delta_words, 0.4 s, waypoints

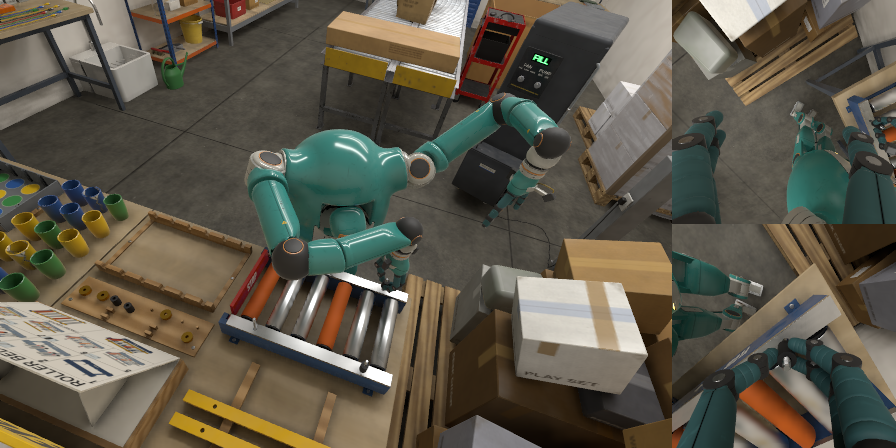R 253 809 521, -1 100 -1, 60 0 -80, 9, tips 0 -13 145, 12 13 146, -12 13 146. L 554 593 641, 0 100 0, -79 0 -62, 126, tips 0 75 145, 12 -74 147, -12 -74 147. Base. Camera 930, 9 73 67, 99 -12 0

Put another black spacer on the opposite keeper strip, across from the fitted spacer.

R down 17 tipaway 0 close 9t500508497i500494498m500493497 L right 0 B500500500
